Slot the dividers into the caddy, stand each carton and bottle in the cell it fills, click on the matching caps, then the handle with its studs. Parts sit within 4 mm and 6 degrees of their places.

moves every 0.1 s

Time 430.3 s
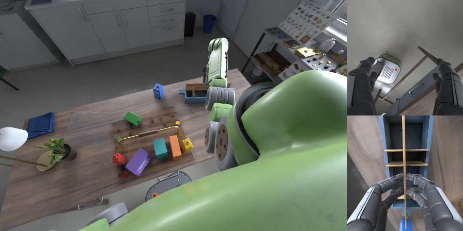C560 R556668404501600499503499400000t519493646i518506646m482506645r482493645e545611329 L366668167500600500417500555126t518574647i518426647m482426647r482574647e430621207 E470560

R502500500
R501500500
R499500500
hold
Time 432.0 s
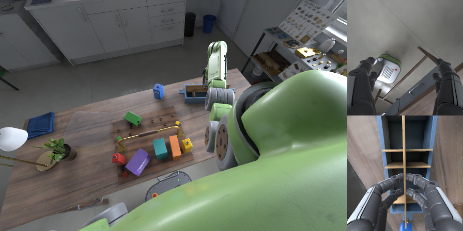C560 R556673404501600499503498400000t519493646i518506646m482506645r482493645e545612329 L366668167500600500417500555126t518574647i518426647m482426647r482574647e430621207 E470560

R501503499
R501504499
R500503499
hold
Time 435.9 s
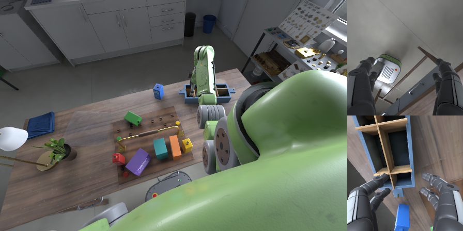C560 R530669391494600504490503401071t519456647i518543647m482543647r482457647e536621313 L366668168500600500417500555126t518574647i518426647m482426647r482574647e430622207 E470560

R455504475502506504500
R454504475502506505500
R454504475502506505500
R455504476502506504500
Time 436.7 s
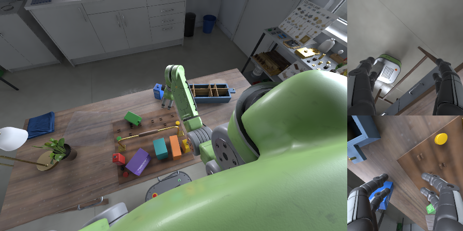C560 R490672371484598515472510405071t519456647i518543647m482543647r482456647e527633294 L366668168500600500417500555126t518574647i518426647m482426647r482574647e430622207 E470560

R455503476503506504500
R455503476503506504500
R455504476503506504500
R456504476503506504500
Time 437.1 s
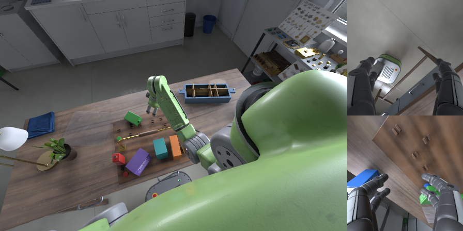C560 R470674361482596521463513408071t519456647i518544647m482543647r482456647e524637288 L366668168500600500417500555126t518574647i518426647m482426647r482574647e430622207 E470560

R456503476504505504500
R456503476504505504500
R459503478503505504500
R464502480503505503500
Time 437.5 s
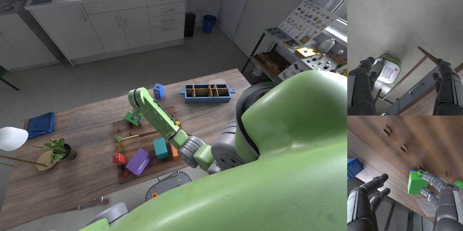C560 R451675352480594528455516412071t519456647i518544647m482543647r482456647e519638285 L366668168500600500417500555126t518574647i518426647m482426647r482574647e430622208 E470560

R473503485503504503500
R482507490
R491507494500501501500
R497503497500501501500
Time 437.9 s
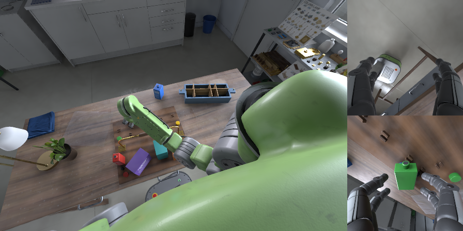C560 R441678347479593531450518415071t519456647i518544647m482543647r482456647e516639285 L366668168500600500417500555126t518574647i518426647m482426647r482574647e430622208 E470560

hold
hold
hold
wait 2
R502499501
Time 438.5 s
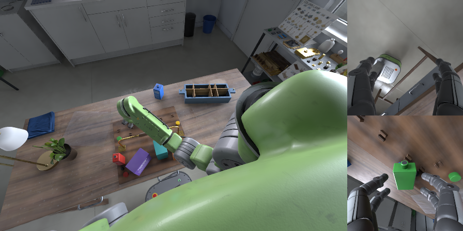C560 R441678347479592532450518415071t519456647i518544647m482543647r482456647e516639284 L366668168500600500417500555126t518574647i518426647m482426647r482574647e430622208 E470560

hold
hold
hold
R502506499501500500500
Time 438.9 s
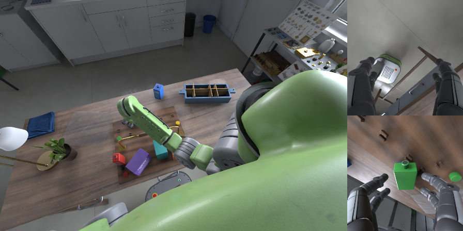C560 R441678347479592532450518415071t519456647i518544647m482543647r482456647e516639284 L366668168500600500417500555126t518574647i518426647m482426647r482574647e430622207 E470560

R502513500
R502516501
R502515502501500501500
R502513502
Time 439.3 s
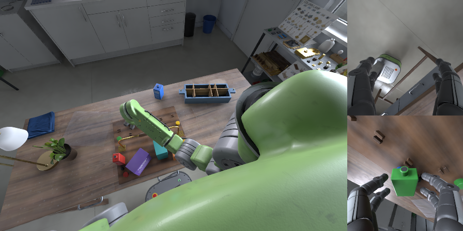C560 R442685348479592533450519415071t519456647i518544647m482543647r482456647e517641284 L366668168500600500417500555126t518574647i518426647m482426647r482574647e430622207 E470560

R502511502
hold
R501502500
hold
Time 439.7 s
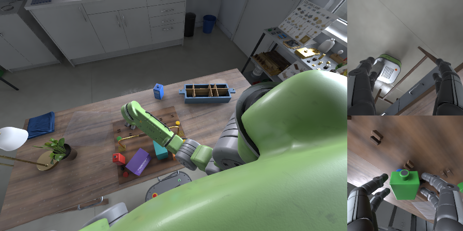C560 R442688348478592533450519415071t519456647i518544647m482543647r482456647e517641284 L366668168500600500417500555126t518574647i518426647m482426647r482574647e430622207 E470560

Rt500506500i500495500m500494500r500505500
Rt500511500i500489500m500489500r500511500
Rt500512500i500488500m500488500r500512500
Rt500502500i500496500m500496500r500504500
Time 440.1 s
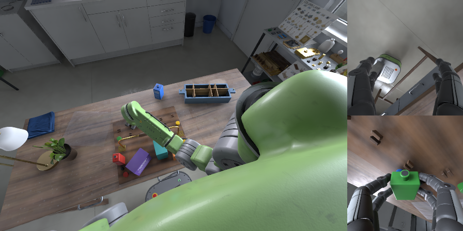C560 R442688348478592533450519415055t519465647i518536647m482535647r482465647e517641284 L366668168500600500417500555126t518574647i518426647m482426647r482574647e430622207 E470560

Rt500506498i500491498m500490498r500509498
Rt500512497i500483496m500482496r500517496
Rt500515497i500480495m500479495r500521495
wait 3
R502489500
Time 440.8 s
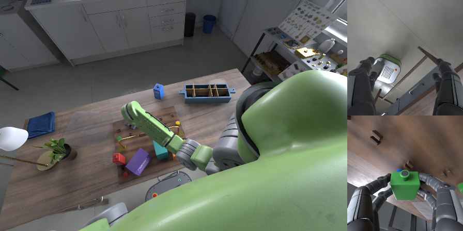C560 R442687348478592533450519415052t519467646i518534646m482534646r482466646e517641283 L366668168500600500417500555126t518574647i518426647m482426647r482574647e430622207 E470560

R502480500501499499500
R501478502503496497500
R500482503505493494500
R500487505506490492500
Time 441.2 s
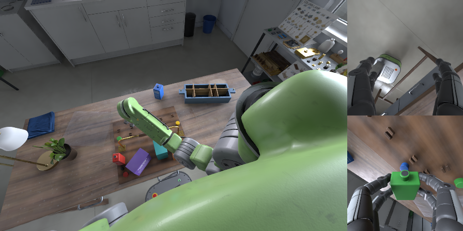C560 R442679349481591536458526413052t519467646i518534646m482534646r482466646e516640284 L366668168500600500417500555126t518574647i518426647m482426647r482574647e430622208 E470560

R501491507507489490500
R501493507508488489500
R501494507508487488500
R501494507508488488500
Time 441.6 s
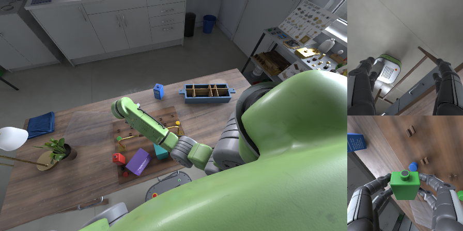C560 R442676353489589543480541411052t519467646i518534646m482534646r482466646e513638285 L366668168500600500417500555126t518574647i518426647m482426647r482574647e430622207 E470560

R501495507508488489500
R501497507507488488500
R501497507507488488500
R501496506507489488500
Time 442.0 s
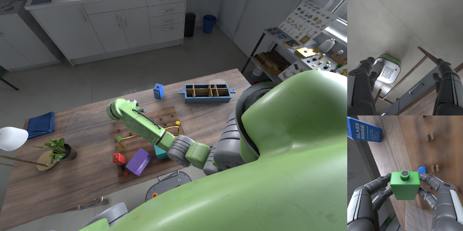C560 R442675356497586551505552414052t519467646i518534646m482534646r482466646e510636286 L366668168500600500417500555126t518574647i518426647m482426647r482574647e430622207 E470560

R501497506506489487500
R501497506506489487500
R501498506506489487500
R501498506505489486500
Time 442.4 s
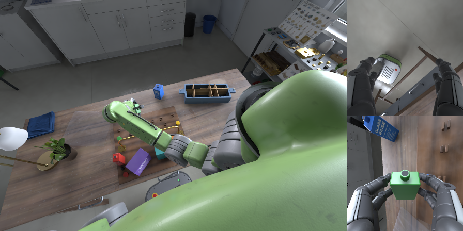C560 R442674359504581559530555422052t519467646i518534646m482534646r482466646e507635286 L366668168500600500417500555126t518574647i518426647m482426647r482574647e430622207 E470560

R501497505505489486500
R501497505505489486500
R501497506505490486500
R501497507504490486500
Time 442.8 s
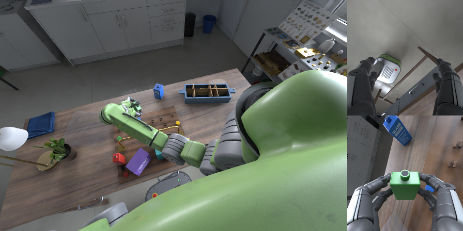C560 R442673362512575565553551432052t519467646i518534646m482534646r482466646e504633286 L366668168500600500417500555126t518574647i518426647m482426647r482574647e430622208 E470560

R501498507504490485500
R500498507504490485500
R501499507504491485500
R501498507503491485500
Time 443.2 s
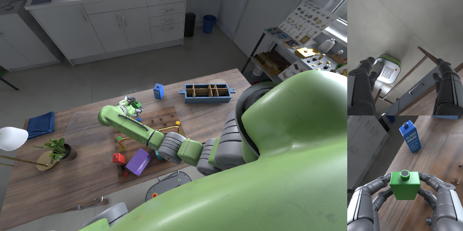C560 R442672366518568571573539444052t519467646i518534646m482534646r482466646e501631287 L366668168500600500417500555126t518574647i518426647m482426647r482574647e430622207 E470560

R501499507503491484500
R501500507503491484500
R501501507503492484500
R501501507503492484500
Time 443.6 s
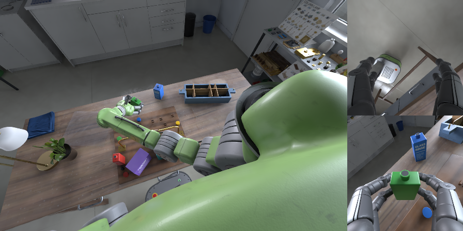C560 R442672369525560576587522455052t519467646i518534646m482534646r482466646e497630288 L366668168500600500417500555126t518574647i518426647m482426647r482574647e430622207 E470560

R502503507502493484500
R502504506502494486500
R501506505501494488500
R501509504501495491500
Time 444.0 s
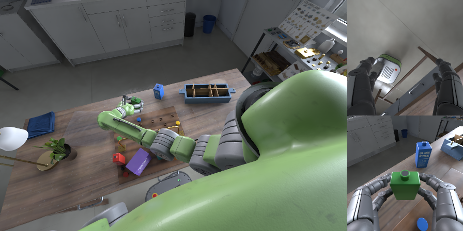C560 R443675372529553580593504464052t519467646i518534646m482534646r482466646e494628290 L366668168500600500417500555126t518574647i518426647m482426647r482574647e431622207 E470560

R501510503501497494500
R502506500500499497500
R501501499
hold
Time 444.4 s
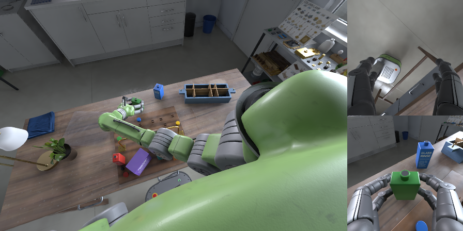C560 R443677373530551581594500465052t519467646i518534646m482534646r482466646e492628290 L366668168500600500417500555126t518574647i518426647m482426647r482574647e431622207 E470560

hold
R501502500500500500500
R501505500500500499500
R501506500500501499500
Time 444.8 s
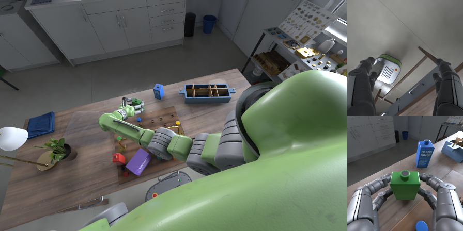C560 R443679373531551580594499465052t519467646i518534646m482534646r482466646e492628291 L366668168500600500417500555126t518574647i518426647m482426647r482574647e430622208 E470560

R500504500t500510498i500485497m500485497r500515497
Rt500503499i500495499m500495499r500505499
R501500499t500499500i500501500m500501500r500499500
Rt500499500i500501500m500501500r500499500
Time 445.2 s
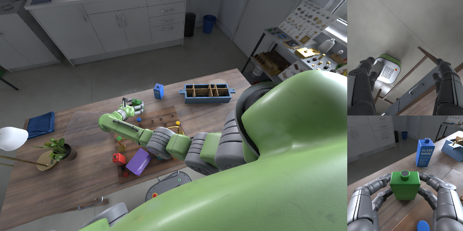C560 R442680373531551580593499464055t519465646i518536646m482535646r482464646e491628291 L366668168500600500417500555126t518574647i518426647m482426647r482574647e431622207 E470560

Rt500499500i500502500m500502500r500498500
Rt500498500i500502500m500502500r500498500
Rt500494500i500505500m500505500r500495500
Rt500492500i500507500m500507500r500493500
Rt500494500i500505500
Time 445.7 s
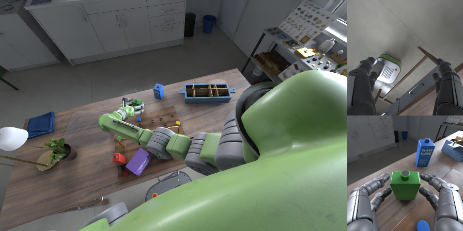C560 R442680373531551580593499465068t519458646i518542647m482541646r482458647e491628291 L366668168500600500417500555126t518574647i518426647m482426647r482574647e431622207 E470560

hold
R501498499
R500494496
R498489491
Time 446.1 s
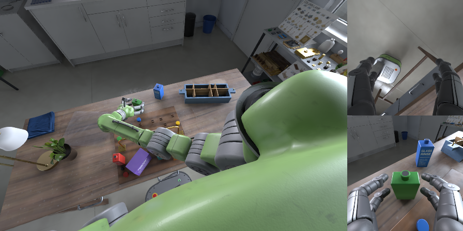C560 R442678371531551580594499465071t519456646i518543647m482543646r482457646e491628291 L366668168500600500417500555126t518574647i518426647m482426647r482574647e430621207 E470560

R497485488
R497482487
R497484488
R498487490
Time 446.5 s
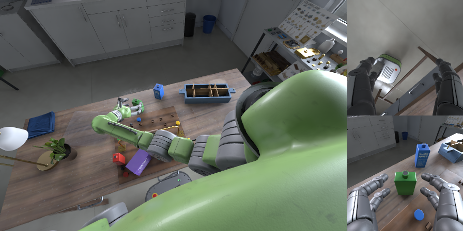C560 R440672366531551580594499465071t519456646i518543647m482543646r482457646e491627288 L366668168500600500417500555126t518574647i518426647m482426647r482574647e430621208 E470560

R500492495
Re496492501
hold
hold
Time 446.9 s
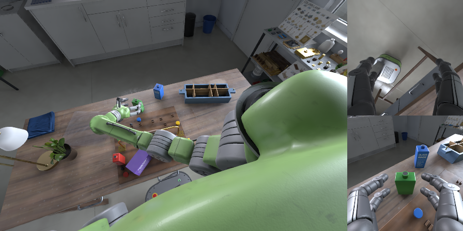C560 R440670366531551580593499465071t519456646i518543647m482543646r482457646e491626288 L366668168500600500417500555126t518574647i518426647m482426647r482574647e431621208 E470560

R501494500499502504500t500503500i500497500m500497500r500503500
R502490501498505508500t500505500i500495500m500495500r500505500
R503490503496507512500t500505500i500495500m500495500r500505500
R503492504495508514500t500505500i500495500m500495500r500505500
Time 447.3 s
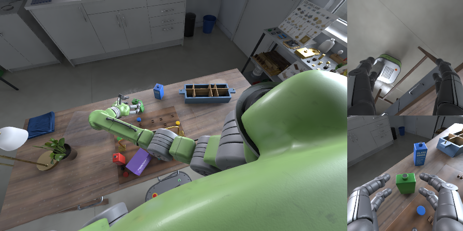C560 R440667367530558576590509457061t519461646i518538647m482539646r482461646e492625289 L366668168500600500417500555126t518574647i518426647m482426647r482574647e431622208 E470560

R503493504495509515500t500505500i500495500m500495500r500505500
R503495503495510515500t500501500i500499500m500499500r500501500
R503496503495510514500t500504499i500493499m500493499r500507499
R503497503495511514500t500502500i500498500m500498500r500502500
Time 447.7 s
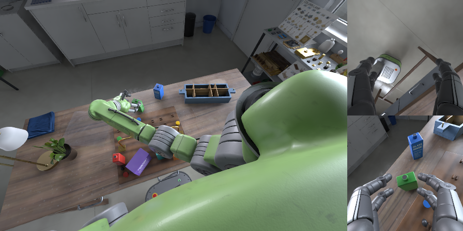C560 R440666368526570567579524443052t519466646i518533646m482533646r482466646e493624291 L366668168500600500417500555126t518574647i518426647m482426647r482574647e430621207 E470560

R503497504495511514500t500504500i500494500m500494500r500506500
R503497504494511514500t500500501i500501501m500501501r500500501
R504498504494512513500i500501500
R504498504494513512500r500498500
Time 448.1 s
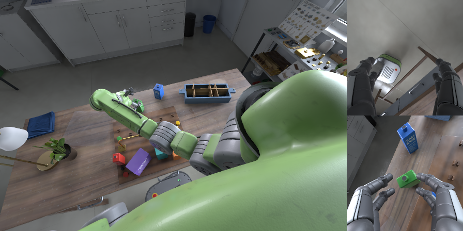C560 R441666369522580556562533429050t519466647i518533647m482533647r482467647e494623295 L366668168500600500417500555126t518574647i518426647m482426647r482574647e430621207 E470560

R503499504494513512500i500501500m500501500
R503499503494512512500
R503498502493512511500
R503498503493513511500
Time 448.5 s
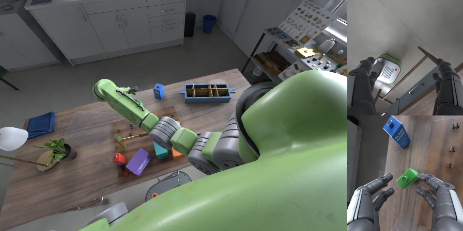C560 R442665370517588544541535415051t519466647i518533647m482533647r482467647e494621299 L366668168500600500417500555126t518574647i518426647m482426647r482574647e430622207 E470560

R502499503493514510500
R503500502493514510500
R503499502493514509500
R503499503492514509500
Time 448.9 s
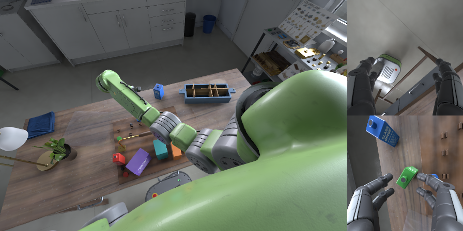C560 R442666371513594532517530406051t519466647i518533647m482533647r482467647e494620303 L366668168500600500417500555126t518574647i518426647m482426647r482574647e430622207 E470560

R503499504492515508500
R503499504492515508500
R503499504492515507500
R503500504492515507500
